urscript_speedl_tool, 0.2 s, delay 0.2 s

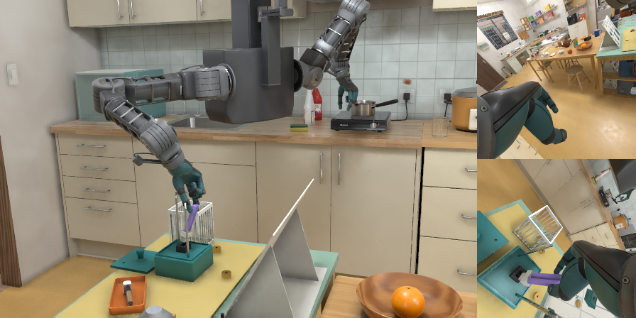R -141 448 1316, 26 91 -33, 38 22 90, 12, tips 15 28 124, 16 65 125, 6 44 67, -10 42 60. L 470 313 2247, -15 98 -9, -47 0 88, 23, tips 15 -20 124, 15 -73 125, 7 -43 74, -10 -40 66. Base. Camera 644, -1 23 97, 100 3 0

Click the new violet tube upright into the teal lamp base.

speedl(in_tool([0.007, 0.006, 0.018, -0.03, 0.02, -0.01]), a=5) # right
rq_move(255) # right
set_thumb([0.000, 0.000, 0.000]) # right
set_index([0.000, 0.000, 0.000]) # right
set_middle([0.000, 0.000, 0.000]) # right
set_ring([0.000, 0.000, 0.000]) # right
speedl(in_tool([0.000, 0.000, 0.000, 0.00, 0.00, 0.00]), a=5) # left
rq_move(193) # left
set_thumb([0.000, 0.000, 0.000]) # left
set_index([0.000, 0.000, 0.000]) # left
set_middle([0.000, 0.000, 0.000]) # left
set_ring([0.000, 0.000, 0.000]) # left
set_base([0.000, 0.000, 0.00])
